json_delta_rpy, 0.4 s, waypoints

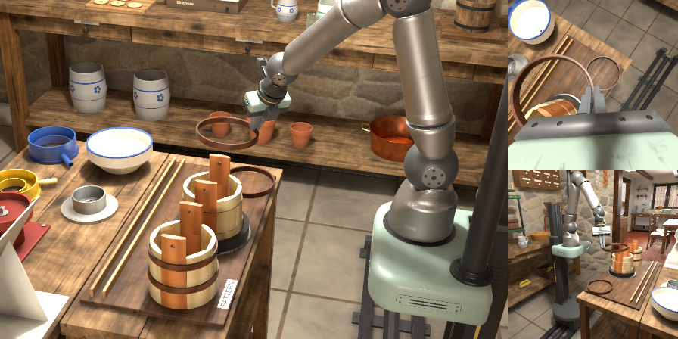R 472 -207 250, 33 -36 -87, -78 -63 -4, 4. Base. Camera 187 1356 1042, 15 -85 -50, -98 -20 4

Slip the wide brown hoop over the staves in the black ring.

{"arm": {"position": {"x": 7.3, "y": 122.5, "z": -8.5}, "rotation": {"roll": -0.1, "pitch": 2.2, "yaw": 1.4}, "grip": 0.00}, "base": {"forward": 0.0, "left": 0.2, "turn_left": 0.0}}
